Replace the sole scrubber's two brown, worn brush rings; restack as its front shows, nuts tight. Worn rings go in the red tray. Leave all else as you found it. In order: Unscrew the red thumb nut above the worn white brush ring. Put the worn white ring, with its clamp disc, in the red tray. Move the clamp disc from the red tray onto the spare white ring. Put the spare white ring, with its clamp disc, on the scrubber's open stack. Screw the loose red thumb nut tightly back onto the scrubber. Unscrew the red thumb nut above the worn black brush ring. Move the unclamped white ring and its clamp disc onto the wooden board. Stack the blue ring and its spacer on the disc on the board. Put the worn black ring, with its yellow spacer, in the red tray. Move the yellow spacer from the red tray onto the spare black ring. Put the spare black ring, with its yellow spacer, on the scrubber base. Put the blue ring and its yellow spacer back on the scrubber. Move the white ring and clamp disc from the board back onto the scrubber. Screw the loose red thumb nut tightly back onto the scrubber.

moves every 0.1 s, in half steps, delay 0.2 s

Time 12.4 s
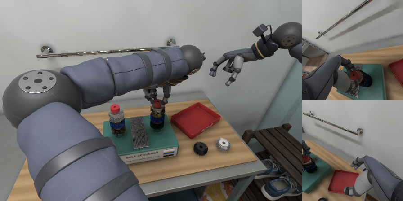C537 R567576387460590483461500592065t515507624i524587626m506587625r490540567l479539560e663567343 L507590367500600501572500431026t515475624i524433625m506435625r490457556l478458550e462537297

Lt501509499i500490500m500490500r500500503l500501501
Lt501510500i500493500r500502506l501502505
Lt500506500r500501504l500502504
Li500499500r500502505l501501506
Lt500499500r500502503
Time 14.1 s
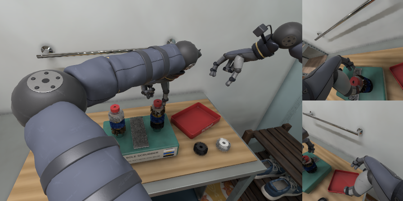C537 R567575387460590483461500592065t515507624i524587626m506587625r490540567l479539560e663567343 L505589372500600500572499431054t515492624i524423625m507423625r490460566l479461560e464538299

L461502508t498487500
L462502492t495488499
L467502478t490492499e475496477
L481502467t490498499
L496502464t493502500
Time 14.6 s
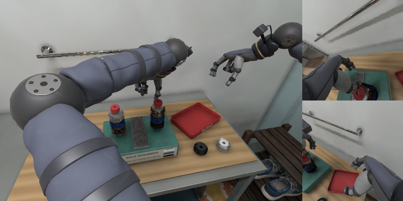C537 R567576387460590483461500592065t515507624i524587626m506587625r490540567l479539560e663567343 L498589375500600500573500431039t520477624i524423625m507423625r490460566l479461560e462539298

L514500473t499506501
L524500481t502507501
L530500494
L535500507t505507501
L530500521t508506501
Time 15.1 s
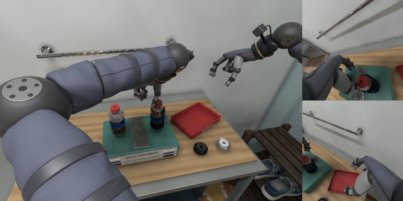C537 R567576387460590483461500592065t515507624i524587626m506587625r490540567l479539560e663567344 L499589368500600500572500431041t510479624i524423625m507423625r490460566l479461560e459538294

L523500533t512503501
L506500539t514497501
L486502536t511492500
L471502523t506489500e499498498
L466500508t501489499
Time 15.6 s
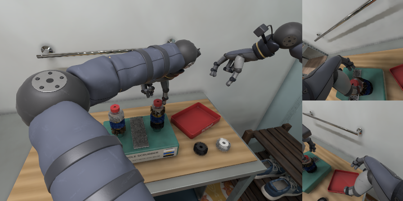C537 R568576387460590483461500592065t515507624i524587626m506587625r490540567l479539560e663567343 L504589374500600500572500431054t518492625i524423625m507423625r490460566l479461560e464539299

L467498492t498490499
L470500479
R497500499 L481502469t493499500
L496502464t492503501
R501498497 L514502469t490507501
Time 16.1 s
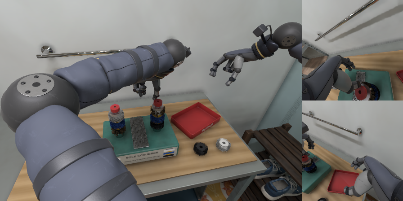C537 R567576387460590483461500592065t515507624i524587626m506587625r490540567l479539560e663567343 L497589374500600500573500431038t524476623i524423625m507423625r490460566l479461560e461539296

L529502477t491511502
L537502493t495513502
L537500507t499513501
L530502521t505511501
L522502531t510506501
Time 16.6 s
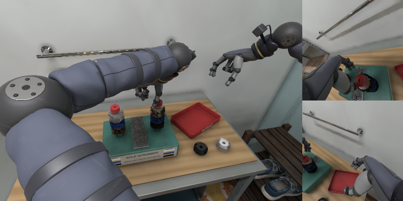C537 R567575387460590483461500592065t515507624i524587626m506587625r490540567l479539560e663567344 L501589368500600500572500431043t506481624i524423625m507423625r490460566l479461560e460538295

L504502536t512500501
L487502533t511493501e511498508
L473502522t508489501
L464502509t503486500
L463502493t498485500
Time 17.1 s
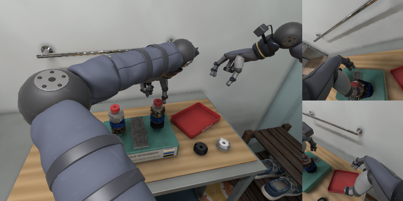C537 R568575387460590483461500592065t515507624i524587626m506587625r490540567l479539560e663567343 L504589375500600499572499431059t516497624i524423625m507423625r490460566l479461560e465538299

R496500500 L467502478t495487499
L477504467t489490499
L490504462t487498500
L511502468t488504501
R504500498 L530502479t492508501
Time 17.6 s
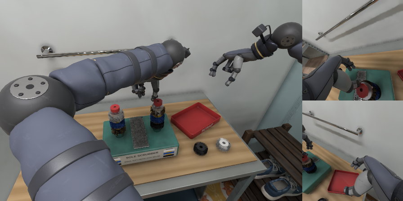C537 R567576387460590483461500592065t515507624i524587626m506587625r490540567l479539560e663567344 L496589372501600500573500431035t521473623i524423625m507423625r490460566l479461560e460539295

L538502495t495510501
L538500508t500510501
L528500522t504509501
R501500502 L520500528t509504501e526494521
L515502504t511497501e512492507
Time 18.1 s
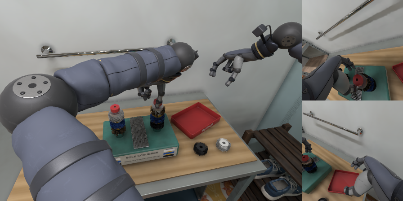C537 R567576387460590483461500592065t515507624i524587626m506587625r490540567l479539560e663567344 L503589369500600500572500431048t504486624i524423625m507423625r490460566l479461560e461538296

L512504470t508493500e494494492
L507502465t504494500
Lt500497500
Lt499498500
hold
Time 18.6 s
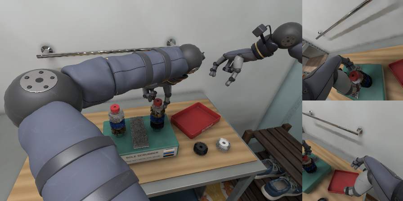C537 R567576387460590483461500592065t515507624i524587626m506587625r490540567l479539560e663567343 L506589367500600500572500431047t517485624i524423625m507423625r490460566l479461560e463537297

hold
L499500498
hold
hold
hold
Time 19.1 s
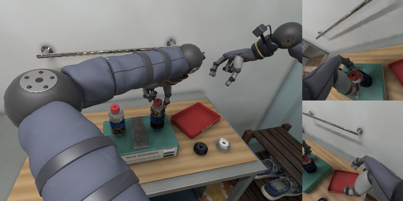C537 R567576387460590483461500592065t515507624i524587626m506587625r490540567l479539560e663567343 L506589367500600500572500431046t516484624i524423625m507423625r490460566l479461560e463537297

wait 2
Lt499494500i500506500m500506500
Lt499488500i500512500m500511500
Li500512500m500511500
Lt500489500i500507500m500510500
Lt500502500m500504500
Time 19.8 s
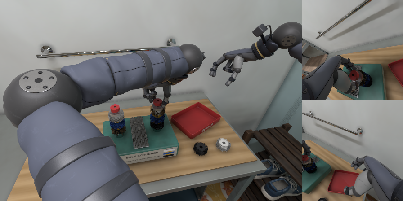C537 R567576387460590483461500592065t515507624i524587626m506587625r490540567l479539560e663567343 L506589367500600500572500431031t515477624i524431625m507430625r490460566l479461560e463537297

Lt501497499m500500499
Lt501491497i499505498m499502498r500500498l500500498
Lt501488497m499502499r500500497l501500497
Li499505499m500504499
L500494500i499506499m500505499r500500497l501499497
L500490500t501490498r500500497
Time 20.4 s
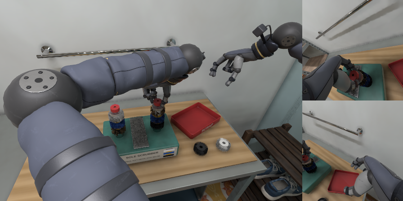C537 R567576387460590483461500592065t515507624i524587626m506587625r490540567l479539560e663567343 L507589367500600500572500431025t515474624i524434625m506433625r490460564l479461558e463537297

L500488500l500500498
L500488500t501489498r500500497l500500498
L500488500l500500498
L500488500t501488497r500499497l500499498
L500488500i499507498m500505498l500499498
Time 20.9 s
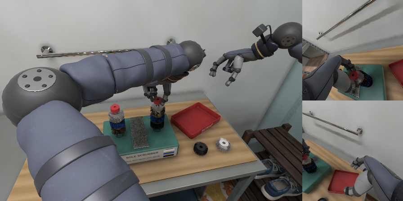C537 R567576387460590483461500592065t515507624i524587626m506587625r490540567l479539560e663567343 L507587367500600500572500431025t515474624i524435625m506434625r490460560l479460554e463536297

L499490498
Lt501488497r499499499
Ll500499499
L500500500
Lt501487497m500506498r500499499
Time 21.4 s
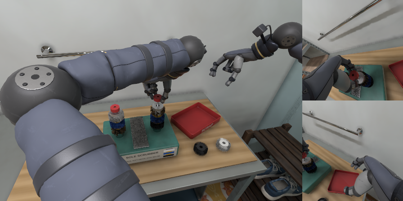C537 R567576387460590483461500592065t515507624i524587626m506587625r490540567l479539560e663567343 L507585367500600500572500431024t515474624i524435625m506434625r490459557l478459552e463535296

hold
Lt501486497i499507498r500498499
L500496500
L499488498
L495482494500502500500
L481484485500508500500
R496500497 L467486474500518500500
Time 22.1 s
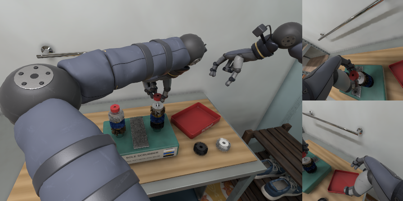C537 R567576387460590483461500592065t515507624i524587626m506587625r490540567l479539560e663567343 L506583366500600500572500431024t514474624i524435625m507434625r490457556l478458551e463535296

R487504495500498500500 L449488460500526500500
R470510493500496500500 L436490451500530500500e430510421
R449516487500492500500 L432490448500534500500e431514409
R429522483500488500500 L432488448500534500500
R414528480500486500500 L432488448499534498500
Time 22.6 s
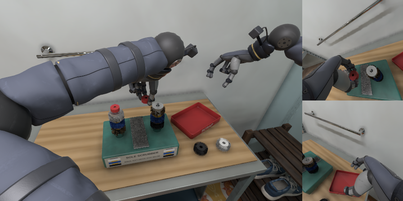C537 R563577386461590482459500591065t515507624i524587626m506587625r490540567l479539560e661568344 L494580357500600500556500417024t514474624i524435625m507434625r490457556l478458551e451536283

R404530478500486500500 L432488448499534498500
R401532475500486500500 L434488448500534500500
R402532477501484502500 L435490449500534500500
R404532476501484502500 L441490453500532500500
R404532476501486502500 L452492461498526501500
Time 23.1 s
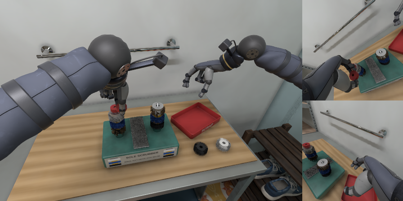C537 R538585379464590476447501585065t515507624i524587626m506587625r490540567l479539560e645571351 L477576342500600500527500404024t514474624i524435625m507434625r490457556l478458551e437545257

R405532475500486500500 L467494474498518501500
R413530473500488500500 L480496487500510500500
R429528468
R446524466501498502500 L499500498
R466516472
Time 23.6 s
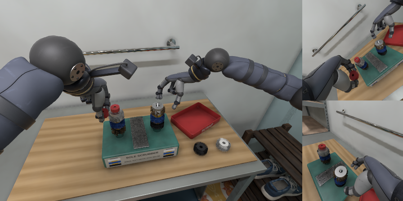C537 R515593373467590472437501578065t515507624i524587626m506587625r490540567l479539560e623574354 L467575335500600500509500400024t514474624i524435625m507434625r490457556l478458551e433551242

R483508484
R492502493
hold
hold
hold
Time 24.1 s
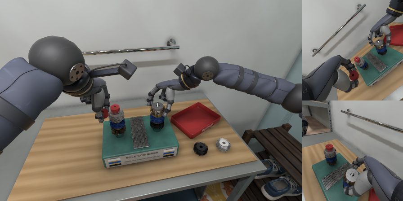C537 R506597367466590472436500577065t515507624i524587626m506587625r490540567l479539560e617575353 L467575334500600500509500400024t514474624i524435625m507434625r490457556l478458551e433551242

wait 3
Rt500506500i500494500m500493500
Rt500512500i500489500m500488500
Ri500489500m500489500
Rt500499500i500495500m500495500
Rt500501500m500498500r500500499
Rt500507499i500498499m500496499r500500498l500500499
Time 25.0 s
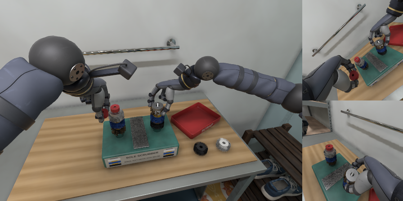C537 R507597367466590472436500577050t515514625i524578626m506579626r490540567l479539560e617575353 L467575334500600500509500400024t514474624i524435625m507434625r490457556l478458551e433551242

Rt501515498i499495499m500495498r500500497l500500497
Rt501516498i499494499m500494498r500500497
R500496500t501516498i499492499m500492498r500500497l501500497
R500486500m500491498r500500497
R500468500r500500497l501500498
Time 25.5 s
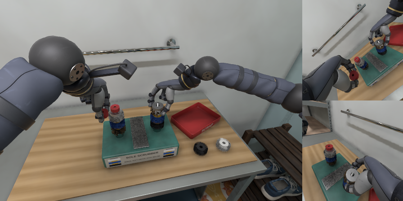C537 R507597367466590472436500577048t515514624i524577625m506579625r490540563l479539557e617575353 L467575334500600500509500400024t514474624i524435625m507434625r490457556l478458551e433551242

R502446499r500500497l500500498
R505432502
R512438505500502500500r500501497l500500498 Lt502486496
R525458515500504500500
R546484526500510500500
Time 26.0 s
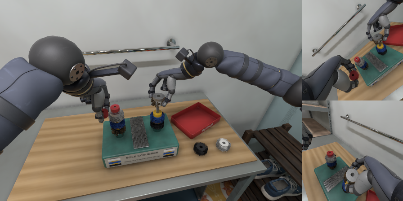C537 R507585367466590472436500577048t515514624i524576625m506578625r490540560l479540554e616570354 L467575334500600500509500400024t514474624i524435625m507434625r490457556l478458551e433551242

R564510535500514500500r499501498l500501499
R570540539500518500500 L503498501
R567564536500518500500
R560582531500518500500t500515498r500501499l500501499
R554588529500518500500
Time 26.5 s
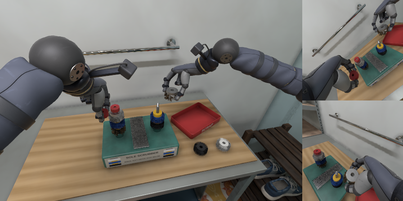C537 R521587376463590477446500584048t515514624i524576625m506578625r490541557l478541552e626569354 L467575335500600500509500400024t515474624i524435625m507434625r490457556l478458551e433551242

R552590528499520498500
R552590528499520498500
R551592526500518500500
R548590525500518500500
R539590521500514500500
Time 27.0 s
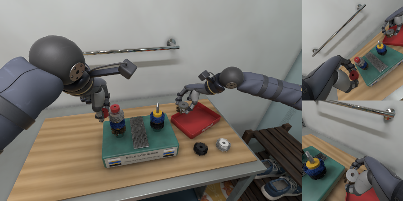C537 R536611384460590483462500592048t515514624i524576625m506578625r490542556l478541551e641581350 L467575335500600500509500400024t515474624i524435625m507434625r490457556l478458551e433551242

R528584515502510499500
R514570506
R505554502500502500500
R500536500
R499522498
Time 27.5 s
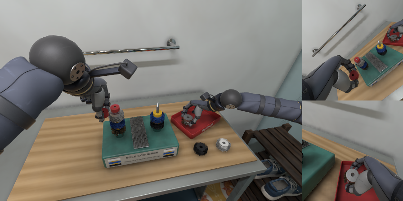C537 R543633389459590487471500596048t515514624i524576625m506578625r490542556l478541551e648591345 L467575335500600500509500400024t515474624i524435625m507434625r490457556l478458551e433551242

hold
R500502500
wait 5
R500500500t501509499i500496499m500495499r500501500
R500498500t500502500i500499500m500499500r500501500
Rt500499500i500501500m500501500r500499500
R500496500502500499500t500498500i500503500m500503500r500499500
R500492500503500492500t500497500i500504500m500504500
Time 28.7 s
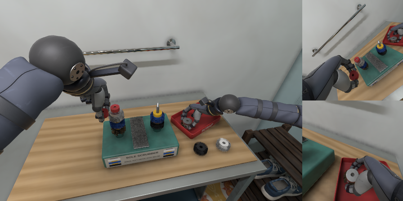C537 R543637389458590487471500596048t515514624i524576625m506578625r490542556l478541551e647594344 L467575335500600500509500400024t515474624i524435625m507434625r490457556l478458551e433551242

R497486499505500482500t500496500i500506500m500505500r500500501l500499501
R497482499507500474500t500497500m500503500r500498503l501498503
R497482499507500470500t500499500r500499506l501498505
R496484500509500469500r500499504l500499503
R495490498509500469500r500500503l500500502
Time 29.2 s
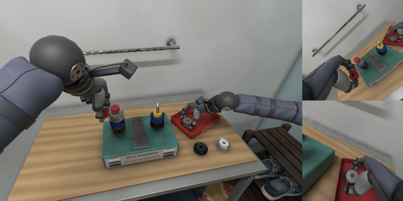C537 R544635389469595491471500596059t515509624i524583625m506584625r490541557l478540552e644591347 L467575335500600500509500400024t515474624i524435625m507434625r490457556l478458551e433551242

R495494498509500469500r500500502l500500502
R495496498508500471500r500500502
R497498499505500482500r500500502
Rr500500502l501500502
Rr500500502
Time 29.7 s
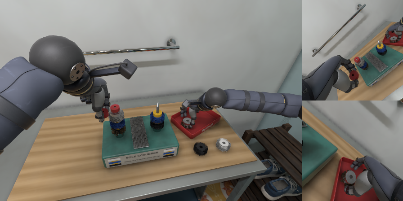C537 R543632389497600499471500596060t515509624i524584625m506584625r490540563l478539557e632584351 L467575335500600500509500400024t515474624i524435625m507434625r490457556l478458551e433551242

Rr500500502
Rl500500501
hold
hold
hold
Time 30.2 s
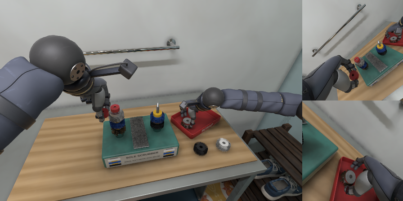C537 R543632389500600500471500596060t515509624i524584625m506584625r490540566l479539559e631584351 L467575335500600500509500400024t515474624i524435625m507434625r490457556l478458551e433551242

Rt500505500i500495500m500496500
R501502502m500495500
R501504502t500505500i500495500m500495500
R500506500t500501500i500499500m500499500
R500506500t501505500i499497500m500498500r500500499l500500499
R500506500t500502500i500499500r499500500l501500500
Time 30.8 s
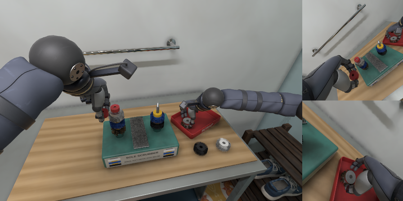C537 R543633389500600500471500596051t515514624i524579625m506580625r490540566l479539559e631584351 L467575335500600500509500400024t515474624i524435625m507434625r490457556l478458551e433551242

R500506500t500504500i500497500m500497500
R500506500t500499500i501500500m500499500r500500501l500500501
Rt500499500i500501500 Lt502487497i498508498m499507497
Ri500501500
hold
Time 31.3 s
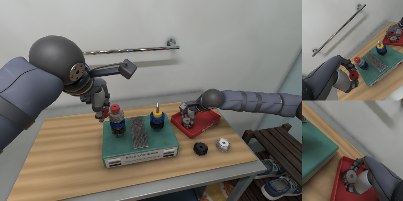C537 R543634389500600500471500596046t515516624i524577625m506577625r490540566l479539559e631584351 L467575334500600500509500400024t515474624i524435625m507434625r490457556l478458551e433551242

Rt500501500m501500500
hold
hold
R501496497t500505500i500495500
R501490497
R500492500i500495500 L500500500
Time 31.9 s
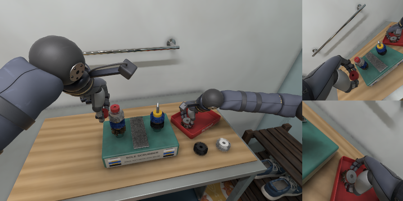C537 R543634389500600500471500596046t515516624i524578625m507577625r490540566l478539560e631584351 L467575334500600500509500400024t515474624i523435625m506435624r490457556l478458551e433551242

Rt500504500i500495500m499500500
Ri500495500
Rt501500500i500499500m500499500
Rt501504499i499498499m500497499r500500499l500500499 Lt500487497
R500498500t501509498i499497499m500495499r500500497l501500497
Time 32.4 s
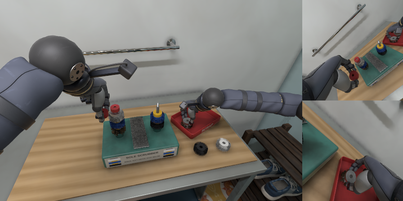C537 R543633389500600500471500596039t515521624i524571626m506577625r490540566l478539560e631584351 L467575335500600500509500400024t515474624i523435625m506435624r490457556l478458551e433551242

R500488500t500511498i499495499m500495499
R502476499i499494499m500496499r500500497l501501497
R508464494500498500500t501509499i499492499m500496500r500500497l501501497e507490501
R515456486500496500500m500496499r500500497
R533466468500488500500t501510498r500500497l500500498
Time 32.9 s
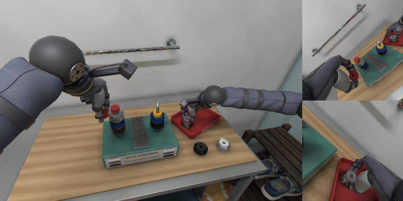C537 R543630389500600500471500596034t515523624i524572625m506574625r490540563l479539557e631583352 L467575335500600500509500400024t514474624i523435625m506435624r490457556l478458551e433551242

R552480452500480500500t501511498r500500497l500500498
R567490441500476500500i499492498l500500498
R574492433500474500500m500496499r500501497l500501498
R577492429500474500500l500501498
R577492429497474499500t501512498
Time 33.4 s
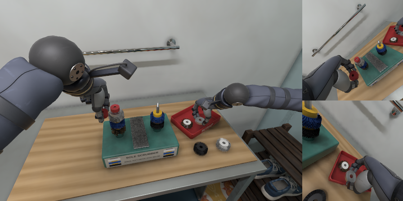C537 R556623377500600501457499590034t515523624i524571625m506572625r490540559l479540553e646580349 L467575335500600500509500400024t514474624i523435625m506435624r490457556l478458551e433551242

R568494435497476499500
R559496447497480499500r499501499l500501499
R540498463500486500500
R523498478500490500500
R511498490r500502500
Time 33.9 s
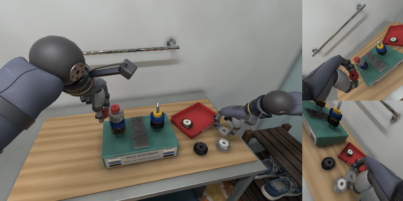C537 R575621361500600500438500579034t515523624i524571625m506572624r490541556l478542551e670577338 L467575334500600500509500400024t514474624i523435625m506435624r490457556l478458551e433551242

hold
R500500500
Lt501486497m500506498
hold
hold
hold
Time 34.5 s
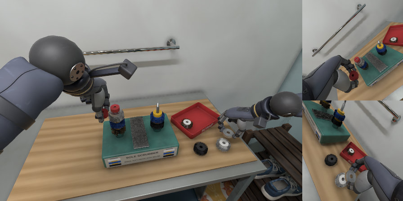C537 R577621359500600500436500577034t515523624i524571625m506572624r490543556l478542551e674576335 L467575335500600500509500400024t514474624i523435625m506435624r490457556l478458551e433551242

R500508500
R499520498
R499536498
R499546498
R499544498
R500532500
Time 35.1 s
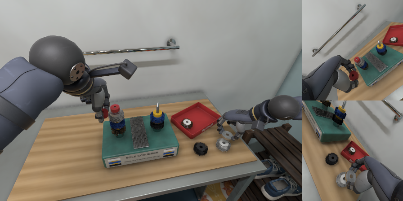C537 R577625359500600500436500577034t515523624i524571625m506572624r490543556l478542551e674578335 L467575335500600500509500400024t514474624i523435625m506434624r490457556l478458551e433551242

R500524500
R499518498
R500508500
R500502500
hold
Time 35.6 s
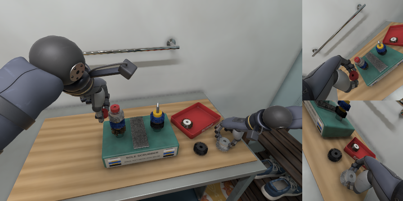C537 R577634359500600500436500577034t515523624i524571625m506572624r490543556l478542551e674582334 L467575335500600500509500400024t514474624i523435625m506434624r490457556l478458551e433551242

hold
Rt500506499i500497500m500498500
R500500500t501500500i500500501m500499500
Rt500498500i500501500m500502500
R500500500498500501500t500497500i500502500m500503500
R503498501491500509500t500497500i500504499m500504500
R504498503485500519500t500492500i500508500m500508500r500499502l500499501
R506498504483500524500t500487500i500513500m500513501r500498505l501497503
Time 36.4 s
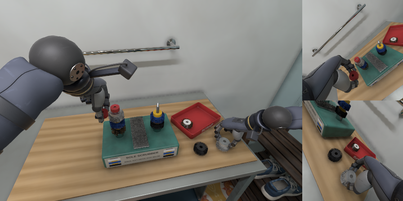C537 R577634359500600500436500577038t515520625i524572626m506574625r490543556l478542551e674582334 L467575334500600500509500400024t514474624i523435625m506434624r490457556l478458551e433551242

R506498504483500524500m500509500r500499504l500499504
R504496505480500523500m500505500r500497504l500499503
R502498504480500523500r500498504l500499506
R504498503483500524500
R504500503484500521500
